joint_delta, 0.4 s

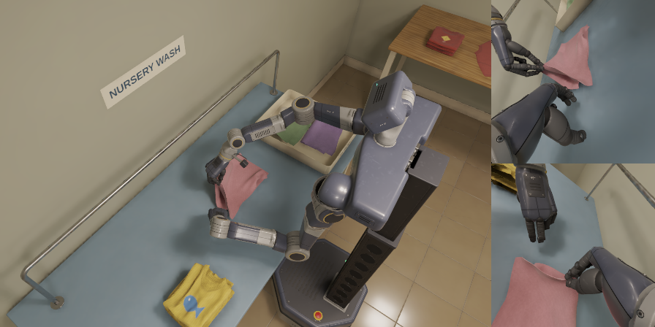R joints -10 76 -96 38 101 -44 -27, 574 160 924, -1 -5 -100, 37 93 -5, 0, tips 14 38 126, 23 48 125, 6 52 126, -10 43 56, -22 42 51. L joints 39 16 -11 86 -140 89 89, 468 305 860, 20 11 -97, -47 88 0, 62, tips 15 -8 124, 24 -85 126, 6 -85 125, -10 -40 66, -21 -39 59. Torso joints 658. Base. Camera -5 851 2218, 33 -52 -79, -83 -56 3

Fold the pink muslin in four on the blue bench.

R438525500412507405491500t503521492i498493497m499492496r500500500l500500500 L491555516451529546606501t500500500i500500500m500500500l499500500
